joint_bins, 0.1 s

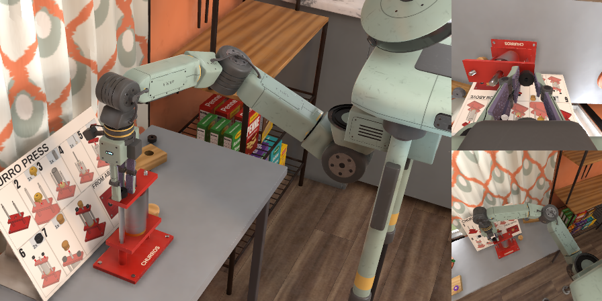R joints 0 116 -87 76 -65 99 77, 648 373 235, -1 0 -100, -3 100 0, 27. Torso joints 573. Base. Camera -10 1414 1147, 31 -78 -55, -91 -41 7

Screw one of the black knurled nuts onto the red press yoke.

127 130 126 127 131 127 167 36 128 128 128 128
